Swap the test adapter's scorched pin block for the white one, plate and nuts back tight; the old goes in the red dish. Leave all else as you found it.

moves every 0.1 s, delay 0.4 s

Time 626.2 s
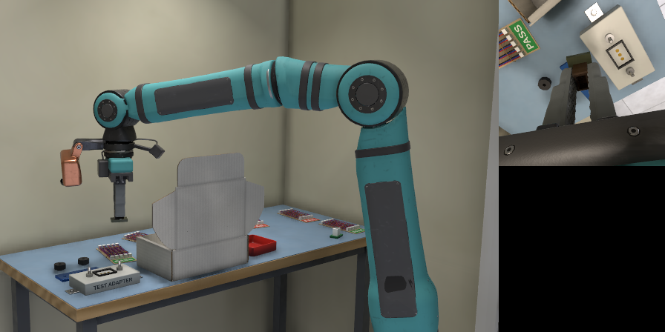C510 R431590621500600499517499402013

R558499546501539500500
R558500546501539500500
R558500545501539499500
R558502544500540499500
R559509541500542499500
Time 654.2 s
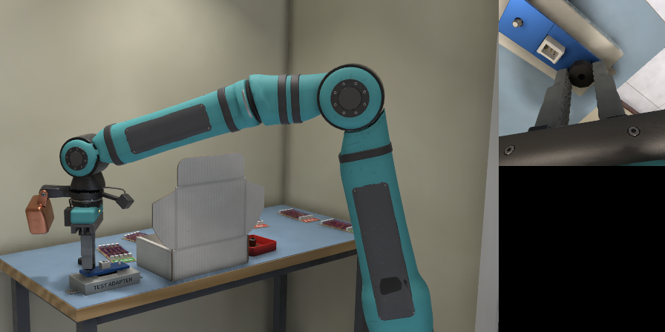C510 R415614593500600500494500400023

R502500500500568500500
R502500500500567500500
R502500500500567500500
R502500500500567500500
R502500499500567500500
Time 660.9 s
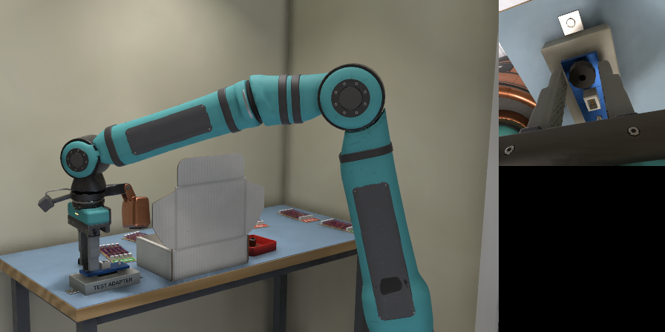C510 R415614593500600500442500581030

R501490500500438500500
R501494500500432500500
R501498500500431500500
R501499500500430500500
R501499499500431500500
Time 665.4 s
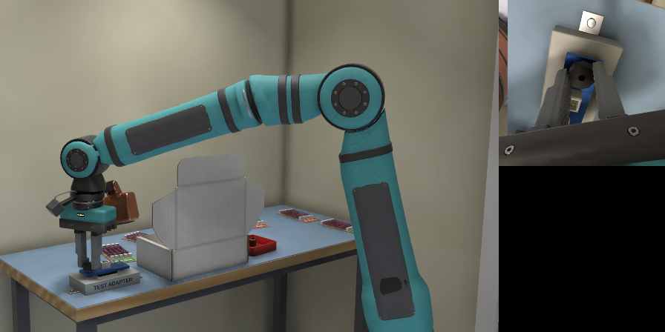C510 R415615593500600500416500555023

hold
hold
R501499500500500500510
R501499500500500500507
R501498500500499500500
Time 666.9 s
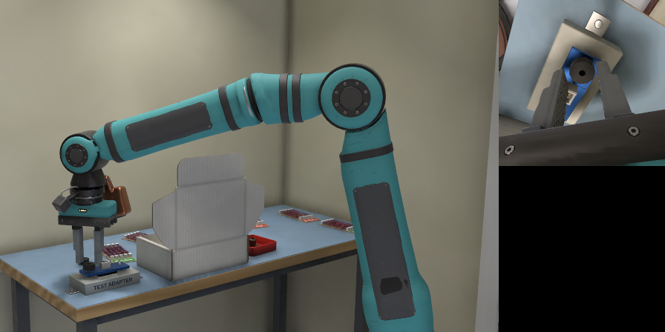C510 R415612593500600500400500507030

R501498500500431500500
R501499500500431500500
R501499500500431500500
R501499500500431500500
R501499500500431500500
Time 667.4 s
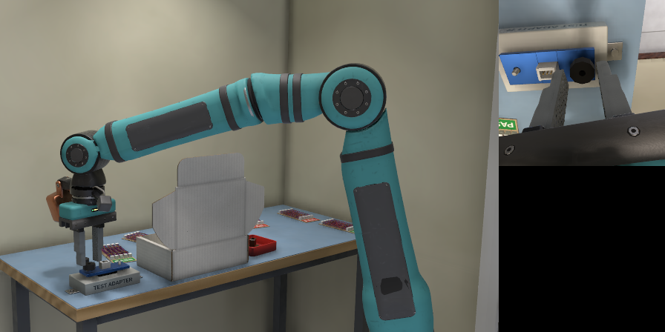C510 R415612593500600500452500413030

R501499500500431500500
R501499500499432500500
R501503500499437500500
R501507500499445500500
R501507500500463500500
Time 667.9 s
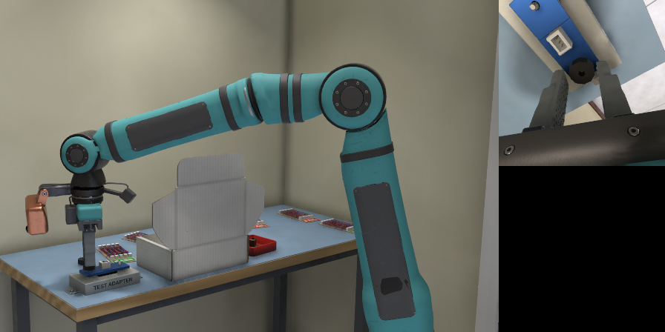C510 R415612593500600501550500414030

R501504500500481500470
hold
R501499499
hold
R501499499500503500500
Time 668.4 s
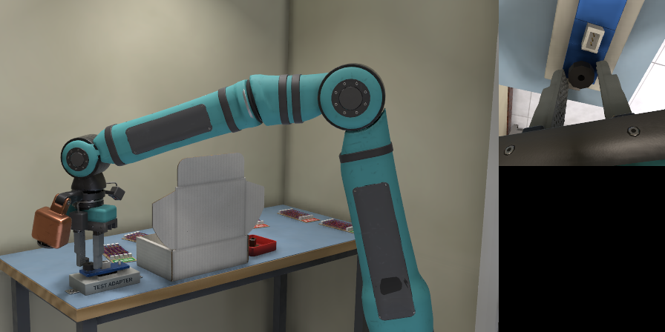C510 R415614593500600500595500468024

R501499499500521500500
R501499499500542500500
R501499499500559500500
R501499499500565500500
R501499499500567500500
R501499499500567500500
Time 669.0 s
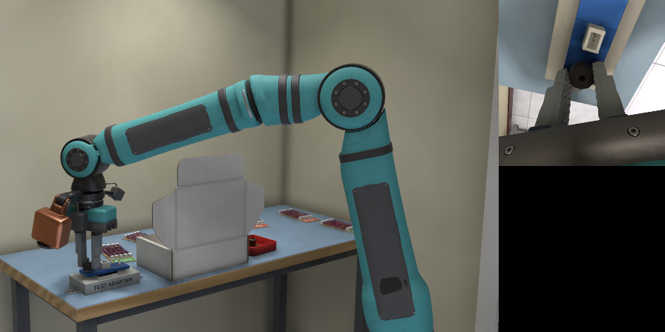C510 R415614593500600500587500451023

R501499500500568500500
R501499500500568500500
R501499500500567500500
R501499500500566500500
R501499500500566500500
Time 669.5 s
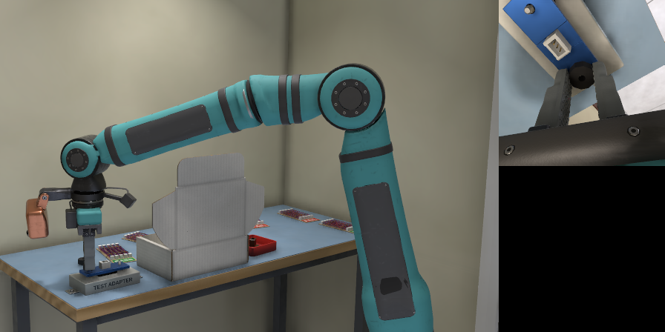C510 R415614593500600500519500402023

R501499500500567500500
R501499500500567500500
R501499500500566500500
R501499500500566500500
R501499500500566500500
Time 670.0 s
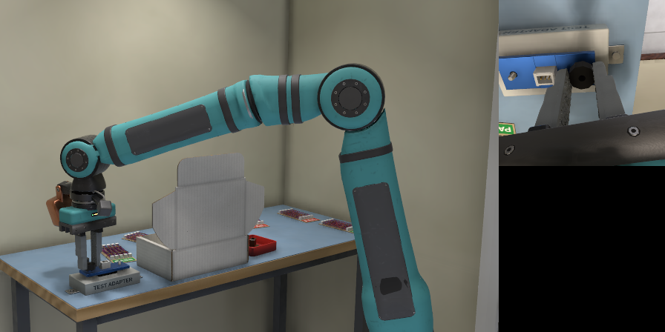C510 R415614593500600500428500431023

R501499500500566500500
R501499500500565500500
R501499500500556500500
R502499500500545500500
R502499500500527500500
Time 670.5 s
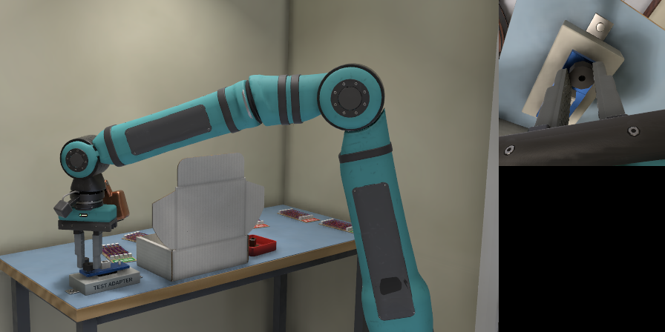C510 R415614593500600500405500533023

R502499500500513500500
hold
hold
hold
R502499500500500500510
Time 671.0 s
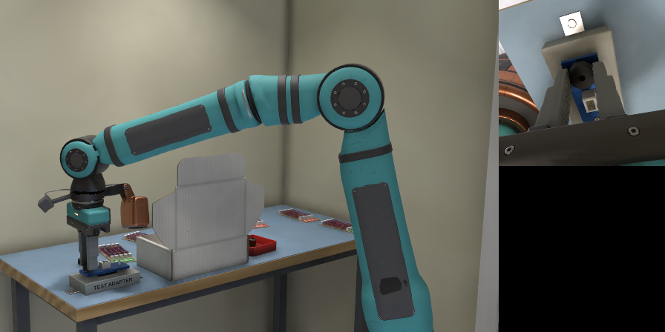C510 R415614593500600500441500581023

R502499500500500500507
hold
hold
R500497500500489500500
R500492500500468500500
R500490500500446500500
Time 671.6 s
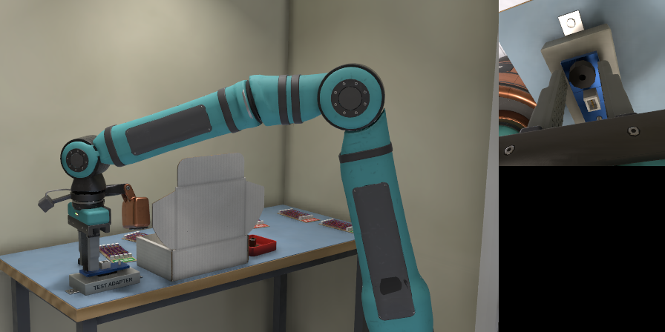C510 R416615593500600500442500581030

R501492500500434500500
R501496500500431500500
R501498500500431500500
R501498500500431501500
R501498499500431501500
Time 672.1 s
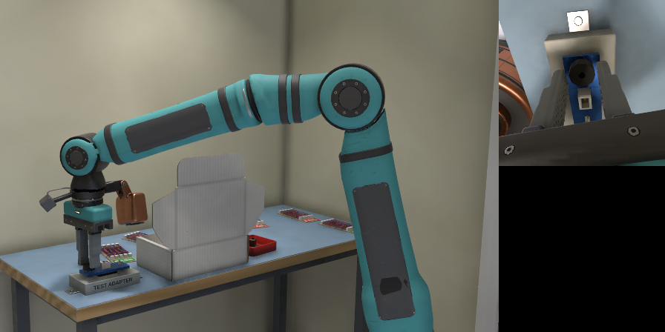C510 R415612593500600500414500552030

R501499499500431501500
R501499500500431500500
R501499500500431500500
R501499500500431500500
R501499500500431500500
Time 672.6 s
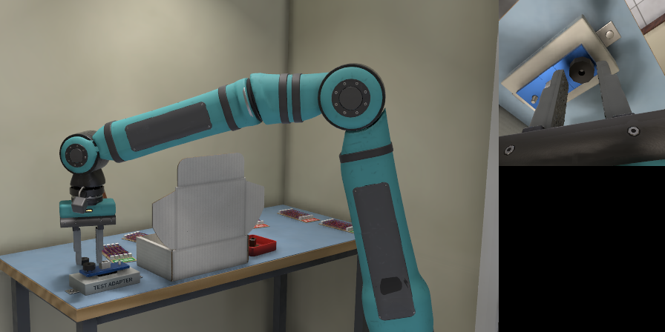C510 R415612593500600500412500453030

R501499500500431500500
R501498500499430500500
R501498500499430500500
R501498500499431500500
R501502500500435500500
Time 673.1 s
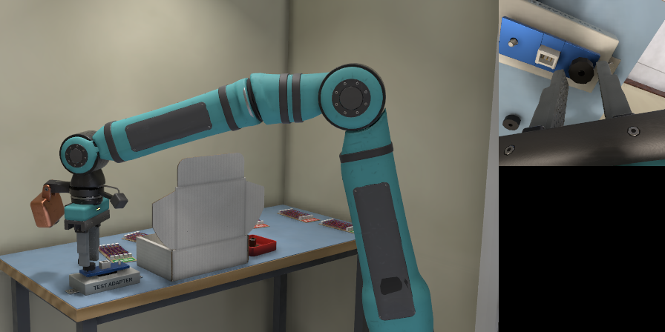C510 R415612593500600500495500400030

R501507500500442500500
R501508500500457500500
R501505500500476500470
hold
hold
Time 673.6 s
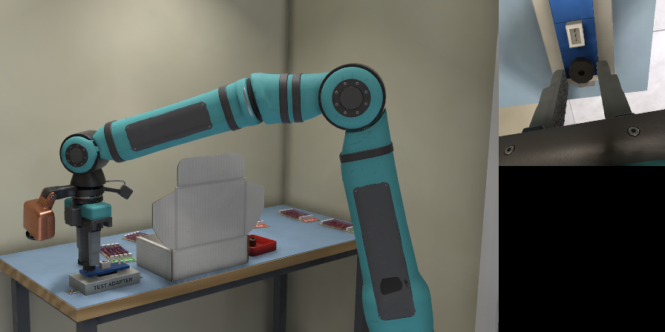C510 R415612593500600500582500443030

hold
hold
R501499500500515500500
R501499500500537500500
R501499500500558500500
R501499500500567500500
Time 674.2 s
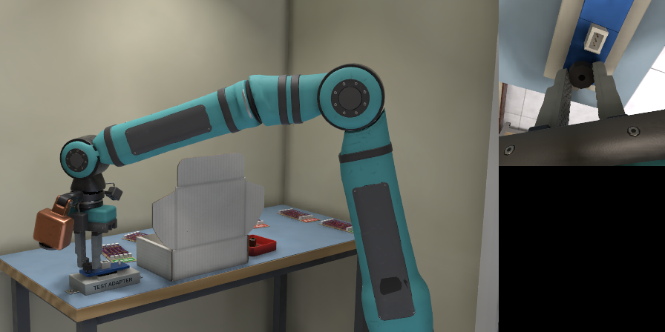C510 R415614593500600500595500470023

R501499500500570500500
R501499500500570500500
R501499500500570500500
R501499500500570500500
R501499500500570500500
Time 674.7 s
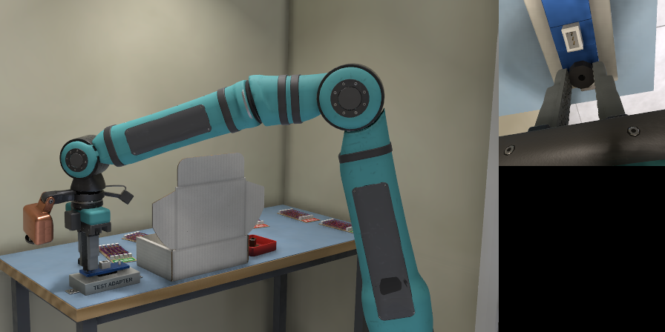C510 R415614593500600500549500413023

R501500500500570500500
R501500500500570500500
R501500500500570500500
R501500500500570500500
R501500500500569500500
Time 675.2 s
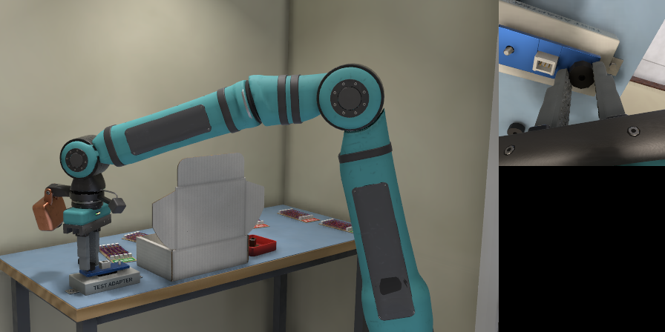C510 R415614593500600500449500414023

R501500500500569500500
R501500500500570500500
R501500500500563500500
R501500500500552500500
R501500500500535500500
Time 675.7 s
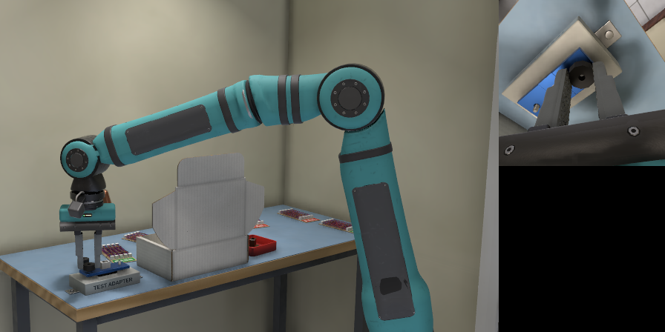C510 R415615593500600500400500501023

hold
hold
hold
R501500500500502500510
hold
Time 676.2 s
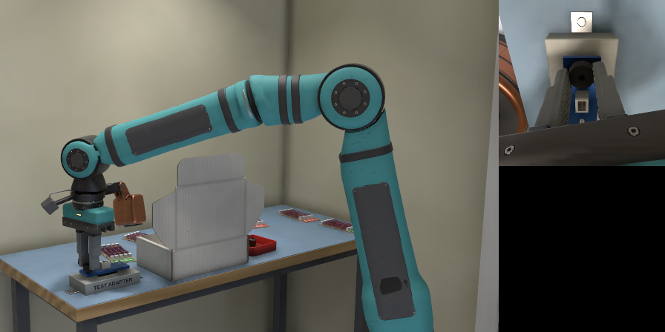C510 R415615593500600500423500564023

hold
hold
R501498499
hold
hold
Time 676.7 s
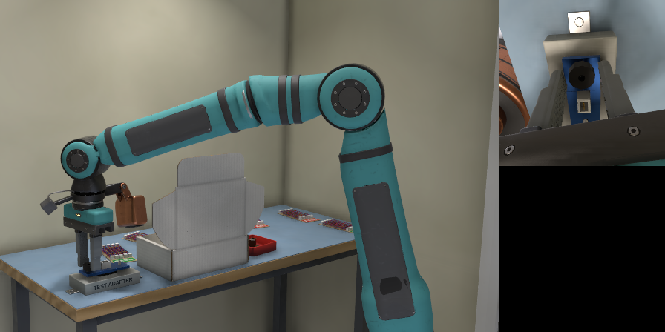C510 R415615593500600500424500565033

hold
R501487501
R500476502500497500500
R498469509499488501500
R496474517498477501500
R492488529497463502500
R489501537496453502500
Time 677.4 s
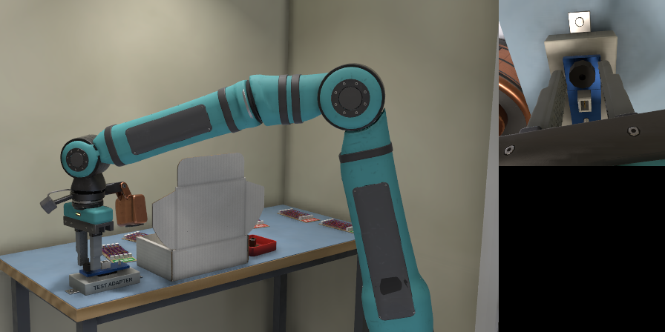C510 R415612593500600500424500565033

R488511542495446501500
R487514544495443501500
R488515544494441500500
R487515545494440499500
R488516544495442498500
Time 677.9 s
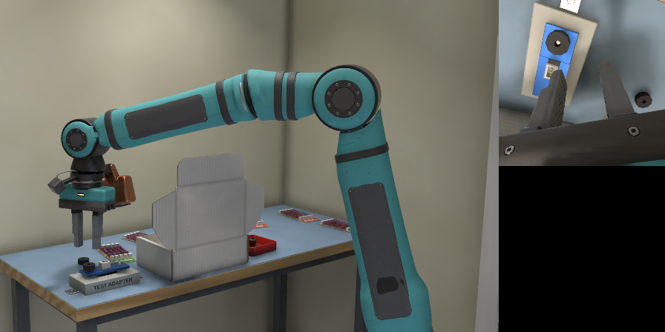C510 R411607605499600494402500517033

R488515542496445498500
R491512536497453498500
R493508528498463498500
R496505517499476498500
R498502508
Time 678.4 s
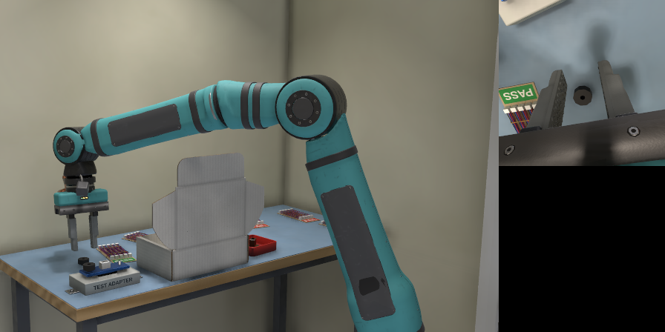C510 R405614624509599489423500436033

hold
hold
hold
hold
R501500500
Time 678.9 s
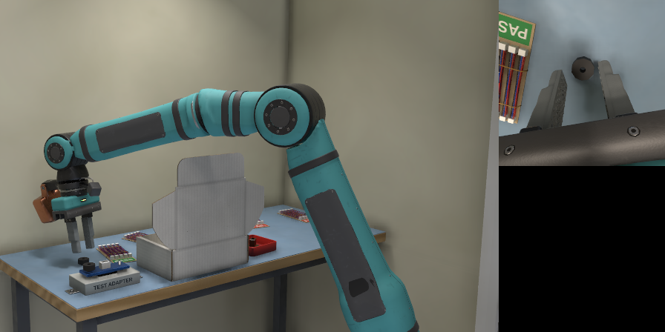C510 R403617632515598491450500413033

R501507500
R501515500
R500518499
R500516499
R501509499
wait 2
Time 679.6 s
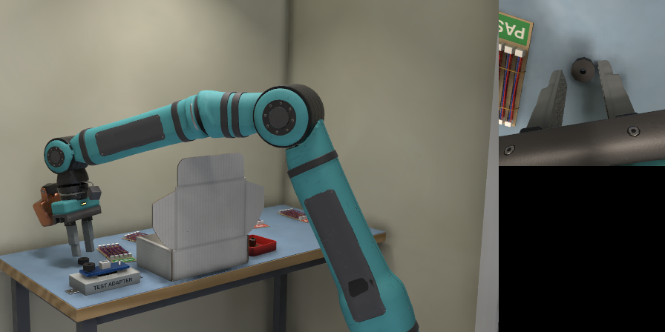C510 R403621632515598491450500413033

hold
hold
R500499499500500500466
hold
hold
hold
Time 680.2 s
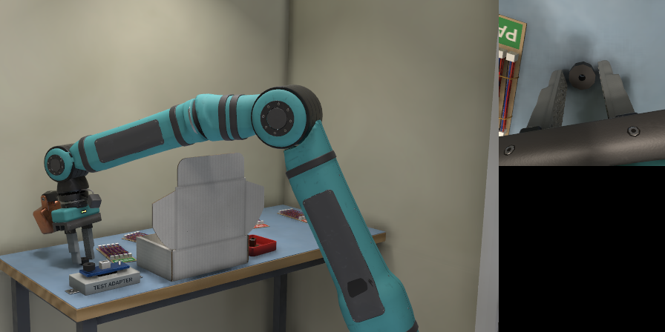C510 R403624632515598491450500413033

R501497499
R502486498500497500500
R504473496500492500500
R510465491500475501500
R517466484500457500500
R522474478500441500500
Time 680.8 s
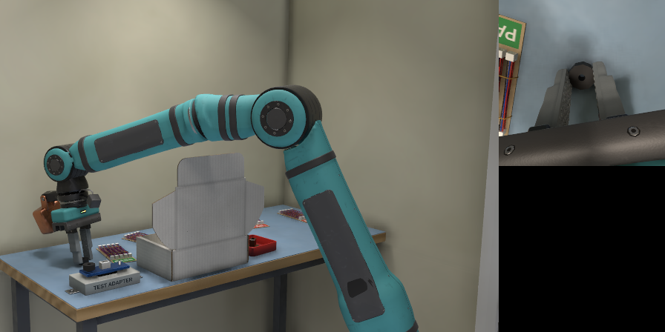C510 R403624632515598491450500413023

R525480474500434500500
R525485473500430500500
R526487473500429500500
R526487473500428500500
R526487473500428500500
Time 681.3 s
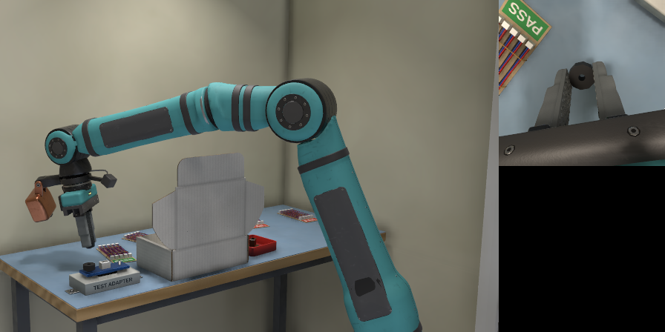C510 R408612627517598500501500400023

R526487473500428500500
R525489473500429499500
R524495474500432499500
R522502476500438499500
R516514483499455500500
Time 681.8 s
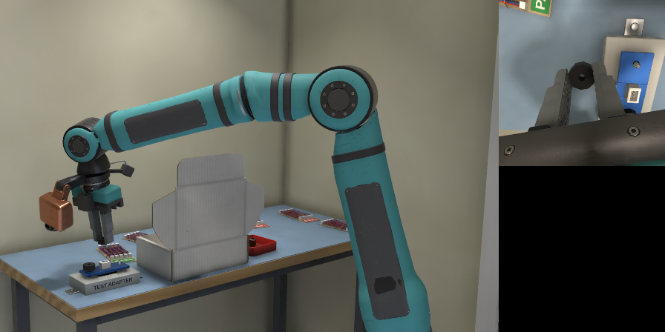C510 R419606615508598516588501452023

R510521490499474500500
R504519496499489500500
hold
hold
hold
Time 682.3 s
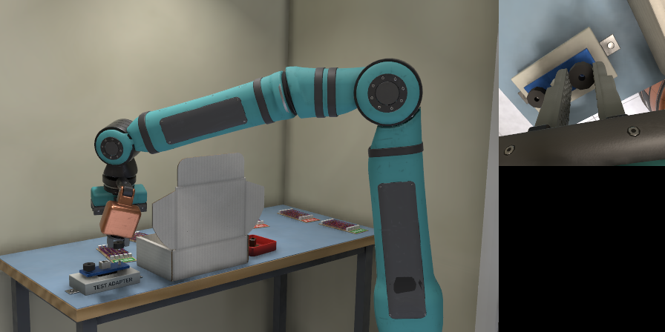C510 R429608606493598516591500541023

hold
R500502500
R500505500
R500507500
R501507500
hold
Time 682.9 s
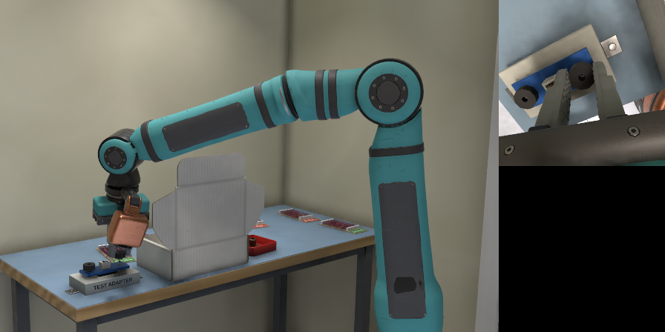C510 R429611605492599515590500544023

hold
hold
R501500500501521500500
R501500500500543500500
R501500500500561500500
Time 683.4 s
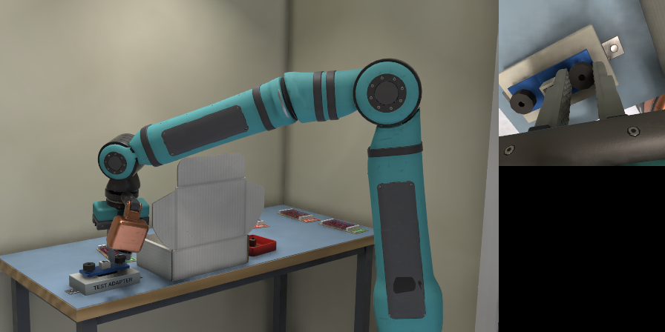C510 R429614605492599515590500544023

R502500500500566500500
R502500500500567500500
R502500500500567500500
R502500500500567500500
R502500500500567500500
